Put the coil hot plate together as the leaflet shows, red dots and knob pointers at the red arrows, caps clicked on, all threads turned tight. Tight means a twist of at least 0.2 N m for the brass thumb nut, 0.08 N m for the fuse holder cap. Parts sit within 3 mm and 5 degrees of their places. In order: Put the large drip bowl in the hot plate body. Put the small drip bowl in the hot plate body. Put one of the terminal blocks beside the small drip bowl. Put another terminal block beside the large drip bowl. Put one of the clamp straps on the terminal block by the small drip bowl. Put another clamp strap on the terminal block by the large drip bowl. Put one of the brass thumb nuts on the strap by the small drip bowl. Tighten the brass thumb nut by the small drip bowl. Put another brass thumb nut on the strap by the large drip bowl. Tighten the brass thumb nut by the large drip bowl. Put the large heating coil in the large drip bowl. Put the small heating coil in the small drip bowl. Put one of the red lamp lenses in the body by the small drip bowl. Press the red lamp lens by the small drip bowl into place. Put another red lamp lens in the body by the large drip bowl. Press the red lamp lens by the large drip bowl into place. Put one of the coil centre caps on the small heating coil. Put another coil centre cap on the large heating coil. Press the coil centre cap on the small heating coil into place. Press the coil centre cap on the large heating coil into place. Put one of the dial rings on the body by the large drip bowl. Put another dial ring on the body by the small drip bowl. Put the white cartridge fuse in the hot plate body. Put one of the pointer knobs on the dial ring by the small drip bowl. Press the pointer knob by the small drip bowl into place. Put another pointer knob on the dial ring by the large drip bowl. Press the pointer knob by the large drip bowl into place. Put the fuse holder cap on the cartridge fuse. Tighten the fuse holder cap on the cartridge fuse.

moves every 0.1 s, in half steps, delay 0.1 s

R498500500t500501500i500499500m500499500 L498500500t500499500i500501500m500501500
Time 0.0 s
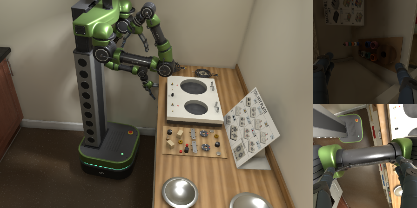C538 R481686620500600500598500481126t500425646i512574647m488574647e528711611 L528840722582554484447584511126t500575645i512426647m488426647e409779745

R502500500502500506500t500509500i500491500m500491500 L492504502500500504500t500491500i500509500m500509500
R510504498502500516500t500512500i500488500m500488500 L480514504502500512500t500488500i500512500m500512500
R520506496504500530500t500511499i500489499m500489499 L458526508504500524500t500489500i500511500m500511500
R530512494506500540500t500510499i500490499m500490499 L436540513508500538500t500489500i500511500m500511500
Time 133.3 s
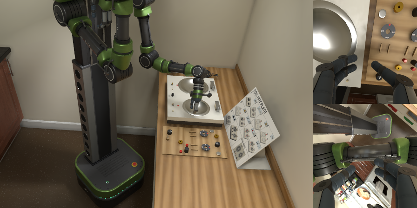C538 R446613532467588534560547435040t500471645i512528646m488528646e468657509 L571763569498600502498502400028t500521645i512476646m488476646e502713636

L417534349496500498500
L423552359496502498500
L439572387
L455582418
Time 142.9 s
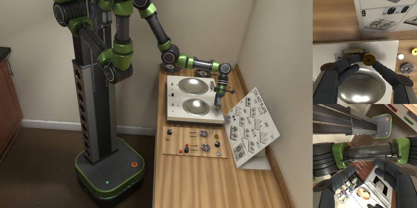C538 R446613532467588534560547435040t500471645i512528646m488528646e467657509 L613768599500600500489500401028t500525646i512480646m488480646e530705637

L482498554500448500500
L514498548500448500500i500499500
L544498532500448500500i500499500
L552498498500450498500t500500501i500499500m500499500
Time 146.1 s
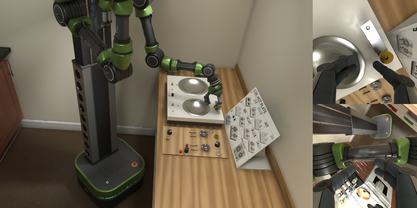C538 R446613532467588534560547435040t500471645i512528646m488528646e467657509 L606768600500600500575500434032t500525645i512476646m488476646e511712639

L562498503
L552498472
L534498458
L512498452t500505501
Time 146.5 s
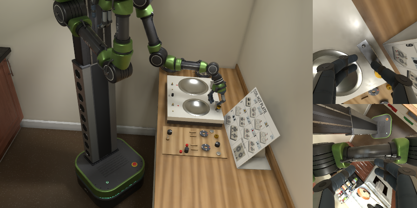C538 R446613532467588534560547435040t500471645i512528646m488528646e468657509 L615769603499600500576500435027t500520645i512476646m488476646e520709638

L494498454t500506501
L474498456
L462498466t500501500
L454496482
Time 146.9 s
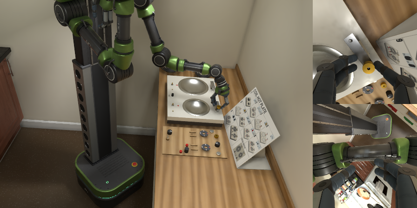C538 R447613532467588534560547435040t500471645i512528646m488528646e467657509 L616769596499600500576500435035t500528646i512476646m488476646e520709636

L454498496t500497499
L466498502
Lt500496499
hold
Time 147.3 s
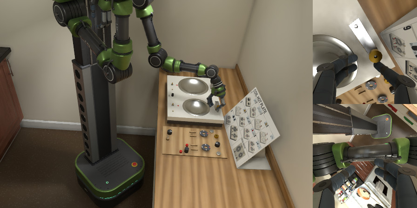C538 R446613532468588534560547435040t500471645i512528646m488528646e467657509 L609769595500600500575500434033t500526645i512476646m488476646e515711637

Lt500499500
hold
L496498500
L486498510
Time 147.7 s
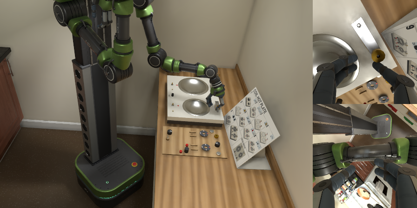C538 R447613532467588534560547435040t500471645i512528646m488528646e467657509 L609769595499600500575500434032t500525645i512476646m488476646e515711637

L470498530
L476498552
L507498570
L541498558
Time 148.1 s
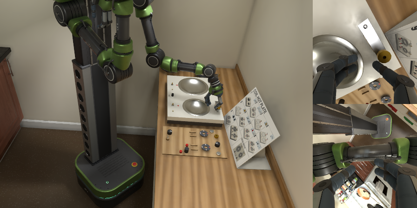C538 R446613532467588534560547435040t500471645i512528646m488528646e467657509 L606769600500600500575500434032t500525645i512476646m488476646e511712639

L560498523
L558498485
L544498464
L524498454t500503501
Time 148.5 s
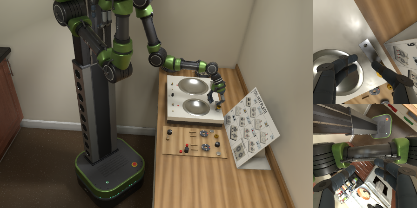C538 R446613532467588534560547435040t500471645i512528646m488528646e468657509 L615769604499600500576500434028t500521644i512476646m488476646e519709638

L502498454t500505501
L482498456t500505501
L468498462
L458498474
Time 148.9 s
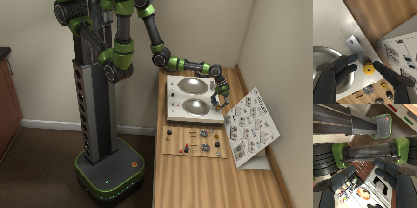C538 R447613532467588534560547435040t500471645i512528646m488528646e467657509 L616769597499600500576500435035t500528646i512476646m488476646e520709636

L452498488t500498500
L448498508t500497500
L444498531t500496500
L464500552t500496500
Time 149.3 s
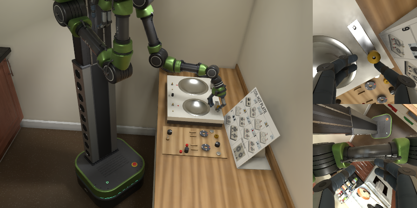C538 R446613532468588534560547435040t500471645i512528646m488528646e467657509 L609769595500600500575500434034t500527646i512476646m488476646e513711637

L503500572t500497499
L541498560
L560498523t500500499
L558498485t500501500
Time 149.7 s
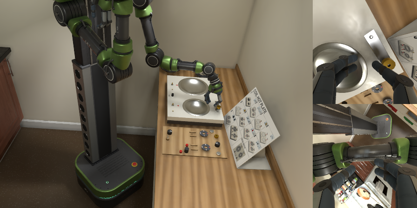C538 R446613532468588534560547435040t500471645i512528646m488528646e467657509 L610769605500600500576500434030t500524645i512476646m488476646e514711639

L544498464
L522498454
L502498452t500505501
L484498456t500505501
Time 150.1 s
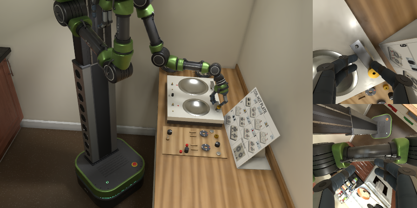C538 R447613532467588534560547435040t500471645i512528646m488528646e468657509 L617769602499600500576500435028t500522645i512476646m488476646e520709637

L468498462t500503501
L458498474
L452498488t500498500
L448498508t500497500
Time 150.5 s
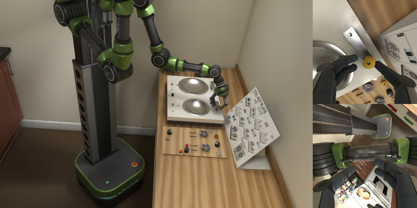C538 R446613531467588534560547435040t500471645i512528646m488528646e467657509 L613769595500600500575500434035t500528646i512476646m488476646e517710636

L444498531t500496499
L464500552t500496499
L503500572
L541498560
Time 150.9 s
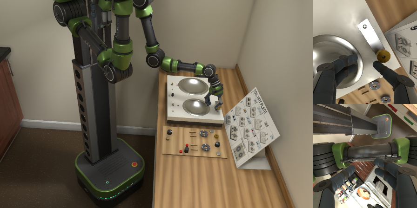C538 R446613532467588534560547435040t500471645i512528646m488528646e467657509 L606769599500600500575500434032t500525646i512476646m488476646e511712639

L560498523
L558498485t500501500
L544498464
L522498454
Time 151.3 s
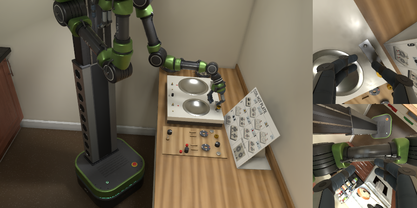C538 R446613532467588534560547435040t500471645i512528646m488528646e467657509 L613769604499600500576500434028t500521645i512476646m488476646e517710639

L502498452
L482498456t500504501
L468498462t500502501
L458496474
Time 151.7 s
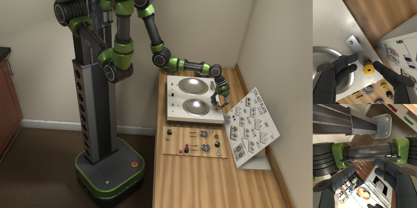C538 R447613532467588534560547435040t500471645i512528646m488528646e467657509 L616769597499600500576500435034t500527646i512476646m488476646e520709636

L452498488t500498500
L458498498t500497499
L472498502t500496499
Lt500496499
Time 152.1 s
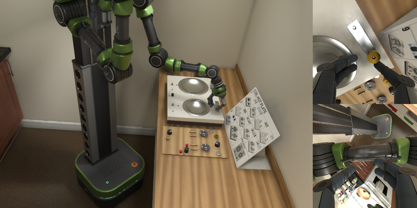C538 R446613532468588534560547435040t500471645i512528646m488528646e467657509 L610769595500600500575500434034t500527646i512476646m488476646e515710637

Lt500498500
hold
hold
L478498520
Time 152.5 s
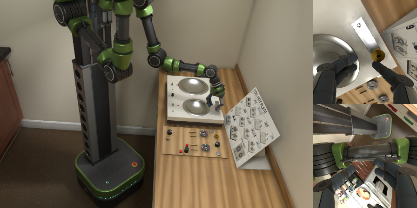C538 R446613532467588534560547435040t500471645i512528646m488528646e467657509 L609769595499600500575500434031t500524646i512476646m488476646e515711637

L466498540
L487500564
L523498572
L552498544
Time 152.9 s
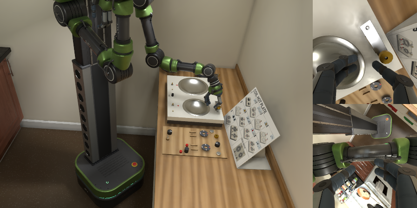C538 R446613532467588534560547435040t500471645i512528646m488528646e467657509 L606769601500600500575500434031t500524646i512476646m488476646e511712640

L564500503
L552500472
L534498458
L510498454t500504500
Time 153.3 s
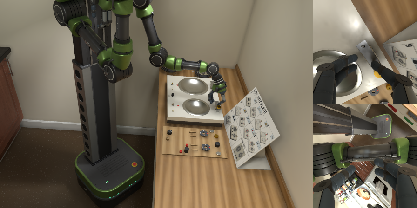C538 R446613532467588534560547435040t500471645i512528646m488528646e467657509 L615769604499600500576500434028t500521645i512476646m488476646e518710638

L492498454t500505500
L474498458t500505500
L462498468t500501500
L454496482
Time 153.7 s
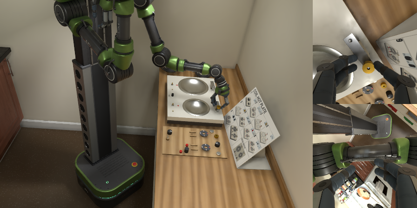C538 R447613532467588534560547435040t500471645i512528646m488528646e467657509 L616769596499600500576500435035t500528645i512476646m488476646e520709636

L450498498t500497500
L446498520t500496500
L450500542
L483500562t500496500
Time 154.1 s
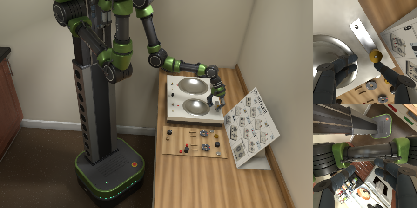C538 R446613531468588534560547435040t500471645i512528646m488528646e467657509 L609769595500600500575500434034t500527646i512476646m488476646e515711637

L523498570t500498500
L552498542
L564498503t500501500
L552500472
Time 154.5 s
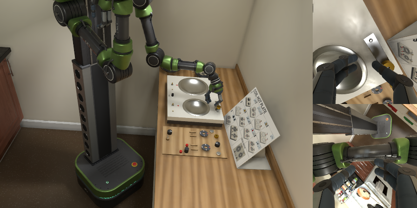C538 R446613532468588534560547435040t500471645i512528646m488528646e467657509 L610769605500600500576500434031t500524646i512476646m488476646e513711640

L534498458
L510498454t500504501
L492498454t500505501
L474498458
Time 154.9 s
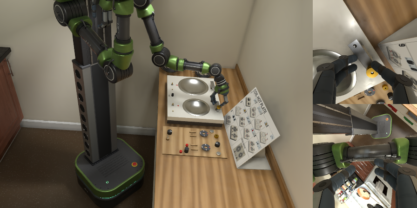C538 R447613532467588534560547435040t500471645i512528646m488528646e468657509 L617769600500600500576500435031t500524646i512476646m488476646e521708636

L462498468t500501500
L454496482
L450498498t500497499
L446498520t500496499
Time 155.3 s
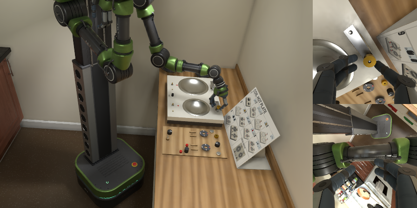C538 R446613531467588534560547435040t500471645i512528646m488528646e467657509 L612769595500600500575500434035t500529646i512476646m488476646e517710636

L450500540
L483500562t500496499
L523500570
L552498544t500499500
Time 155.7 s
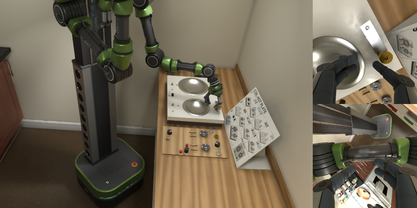C538 R446613532467588534560547435040t500471645i512528646m488528646e467657509 L606769601500600500575500434031t500524645i512476646m488476646e511712640

L562498503t500501500
L550498472
L532498458
L510498454t500504501
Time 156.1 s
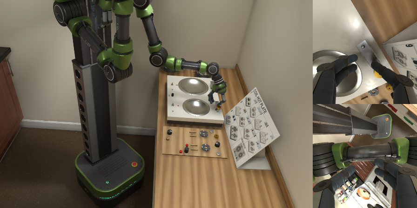C538 R447613532467588534560547435040t500471645i512528646m488528646e468657509 L615769603499600500576500435028t500521644i512476646m488476646e520709638

L492498454t500504502
L474498458t500504502
L464498466
L454498480t500498500
